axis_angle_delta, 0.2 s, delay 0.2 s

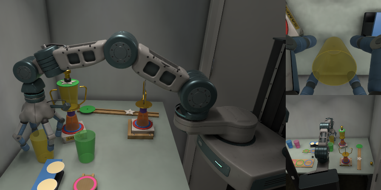R 714 -182 83, 0 0 -100, 86 51 0, 93, tips 0 -56 157, 56 0 157, 0 56 157, -56 0 157. Base. Camera 578 499 553, -29 -86 -41, -95 30 5

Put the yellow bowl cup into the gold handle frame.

position: 0.0 0.0 0.1; gripper: 8.3; thumb: 0.0 0.5 0.0; index: -0.5 0.0 0.0; middle: 0.0 -0.5 0.0; ring: 0.5 0.0 0.0
